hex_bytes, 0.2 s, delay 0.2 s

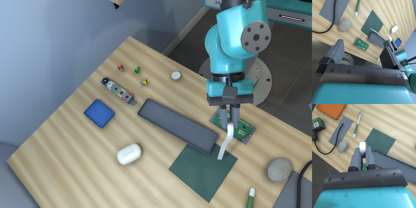R 105 468 154, 1 65 -76, -100 2 0, 12. L 290 384 122, -45 83 -33, -89 -39 23, 94. Camera 1394, -15 90 41, 99 16 0

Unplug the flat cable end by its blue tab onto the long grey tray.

7CF8877C193A7F76BCFEB8007FF800800800800000
